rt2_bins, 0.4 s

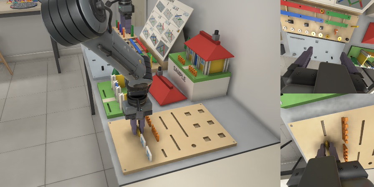R 185 -307 16, 0 0 -100, 100 0 0, 17. L 299 281 196, 0 0 -100, 0 -100 0, 94. Base. Camera 2 -941 611, 24 80 -55, 95 -30 -1

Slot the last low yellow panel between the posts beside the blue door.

0 128 128 126 128 128 128 255 128 128 128 128 128 128 0 128 128 128
